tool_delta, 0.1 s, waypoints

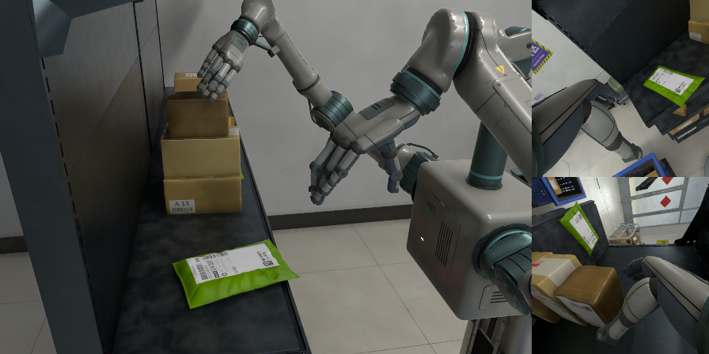R -123 238 971, -66 75 -4, 7 2 -100, 93, tips 15 -15 120, 21 108 116, 4 110 120, -12 110 117, -28 106 95. L 124 272 545, 0 100 0, 99 0 13, 93, tips 15 10 122, 21 -103 119, 4 -105 123, -13 -106 119, -28 -102 98. Camera 534, 0 43 90, 100 0 0

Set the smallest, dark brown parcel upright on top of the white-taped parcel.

R507499479497500502500i500500500m500500500r500500500l500499501 L500500499
